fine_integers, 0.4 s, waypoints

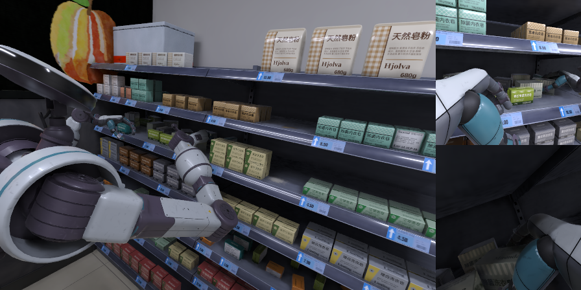R 898 110 1171, 69 56 -47, 72 -60 36, 80, tips 22 7 154, 30 109 155, 6 107 154. L 619 407 1182, 32 -65 -69, -91 -1 -41, 51, tips 22 -23 153, 30 -93 155, 6 -94 154. Base. Camera -99 -693 1501, 80 54 -26, 58 -81 10
89805,10980,117082,-22038,-13394,-15422,8011,2171,713,15366,2959,10880,15493,600,10650,15447,61909,40715,118244,17767,-20632,11196,5060,2153,-2252,15325,2990,-9348,15453,596,-9356,15439,0,0,0

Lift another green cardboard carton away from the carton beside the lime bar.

89797,10983,116817,-22038,-13392,-15422,6903,2176,1184,15365,2955,10282,15491,604,9816,15450,61902,40707,118253,17767,-20632,11197,5043,2172,-2276,15328,3037,-9360,15476,596,-9323,15443,0,-4,0
